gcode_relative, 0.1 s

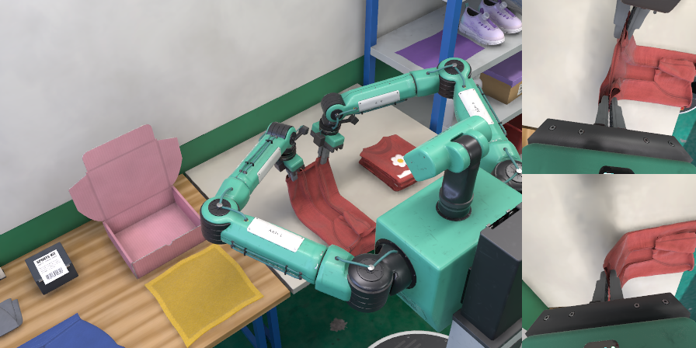R 620 -57 941, 7 19 -98, -100 -1 -7, 5. L 621 65 939, 7 -20 -98, -100 0 -7, 4. Base. Camera -503 830 2243, 63 -36 -69, -57 -82 -9

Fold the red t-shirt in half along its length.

T1 G91 G1 X0.4 Y0.0 Z-0.2 A0.0 B0.0 C0.0 S0.0
T2 G91 G1 X0.5 Y0.0 Z-0.4 A0.0 B0.0 C0.0 S6.5
M100 (base) -1.8 0.0 0.0
